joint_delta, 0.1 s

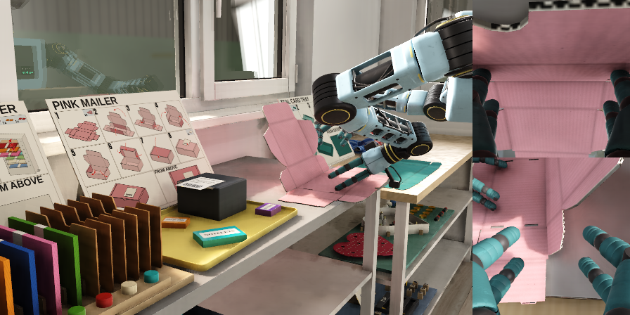R joints 39 39 -24 71 96 -95 10, 520 -220 101, -6 77 -64, 100 5 -3, 60, tips 19 -38 131, 19 39 131, -19 38 131, -19 -38 131. L joints 69 4 -120 112 10 -103 32, 388 -28 28, 83 1 -55, -1 100 0, 112, tips 19 66 131, 19 -67 131, -19 -66 132, -19 66 131. Torso joints 642. Base. Camera -120 1267 344, 55 -81 -19, -83 -56 0

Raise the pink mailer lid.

R450538520594513506525514t500489500i500510500m500511501r500489500 L507522536510546517483480t502487501i500513501m500508500r500491500 T499
